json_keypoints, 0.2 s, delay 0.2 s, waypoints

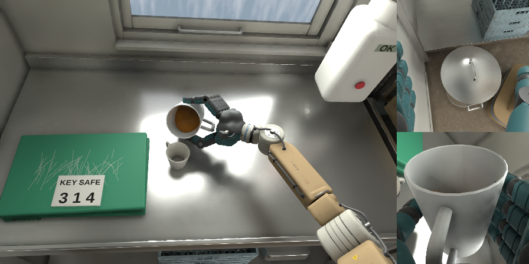R 730 -568 131, 94 28 -17, 31 -55 78, 97, tips 0 -69 180, 43 54 183, 14 54 183, -14 54 183, -43 54 183. L 483 330 -4, 37 -67 -64, -84 -54 9, 156, tips 0 97 180, 43 -93 183, 14 -93 183, -14 -93 183, -43 -93 183. Camera 372 -117 851, 34 -47 -81, -74 -67 8
{"right": {"points": [616.6, -600.9, 151.7, 712.2, -535.4, 85.4, 747.8, -599.8, 176.1], "thumb": [0.0, -69.0, 180.2], "index": [42.7, 53.7, 183.4], "middle": [14.2, 53.7, 183.4], "ring": [-14.2, 53.7, 183.4], "little": [-42.7, 53.7, 183.4]}, "left": {"points": [439.1, 410.5, 73.5, 409.2, 281.9, 4.5, 556.7, 377.3, -11.6], "thumb": [0.0, 96.6, 180.2], "index": [42.7, -93.4, 183.4], "middle": [14.2, -93.4, 183.4], "ring": [-14.2, -93.4, 183.4], "little": [-42.7, -93.4, 183.4]}}

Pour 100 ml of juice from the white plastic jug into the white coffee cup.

{"right": {"points": [613.5, -593.1, 145.5, 715.0, -537.8, 85.0, 741.1, -585.9, 171.7], "thumb": [0.0, -47.6, 180.4], "index": [42.7, 44.5, 182.6], "middle": [14.2, 44.4, 182.6], "ring": [-14.2, 44.4, 182.6], "little": [-42.7, 44.4, 182.6]}, "left": {"points": [439.7, 410.1, 73.2, 409.7, 281.5, 4.4, 557.3, 376.7, -11.8]}}
